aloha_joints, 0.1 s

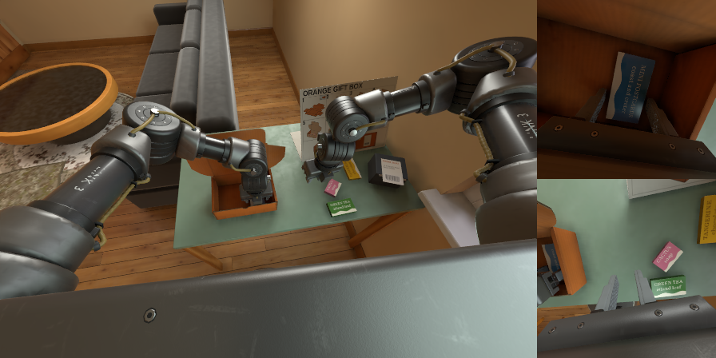R joints 92 30 -117 119 -64 -20 -15, 462 -203 132, 17 3 -98, 18 -98 0, 29. L joints 78 -5 -120 86 -61 -20 5, 461 5 19, 17 1 -98, 6 -100 0, 69. Torso joints 787. Base. Head -6 58. Camera 119 -6 708, 53 -6 -85, -10 -99 0
[1.360, -0.079, -2.091, 1.509, -1.070, -0.355, 0.091, 0.63, 1.608, 0.523, -2.039, 2.071, -1.113, -0.352, -0.264, 0.27, 0.787, 0.000, 0.000, 0.000, -0.103, 1.013]

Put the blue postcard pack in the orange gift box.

[1.430, -0.061, -2.040, 1.602, -1.138, -0.329, 0.159, 0.67, 1.602, 0.620, -2.046, 2.022, -1.028, -0.304, -0.744, 0.32, 0.787, 0.000, 0.000, 0.000, -0.103, 1.013]
